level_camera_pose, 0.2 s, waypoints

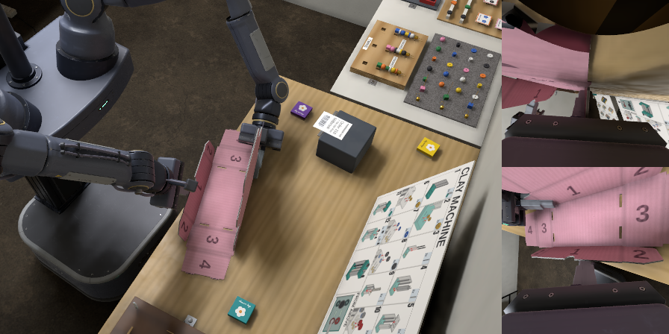R -156 1066 655, 33 88 33, -15 39 -91, 0. L 8 1095 727, -22 45 -87, 97 6 -21, 2. Base. Camera 1896, 0 83 56, 100 0 0
R461767414533588533485539409000 L502774432478545413597506479002 B500500500

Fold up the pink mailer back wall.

R467765412534588533485539409000 L502774432478545413597506478000
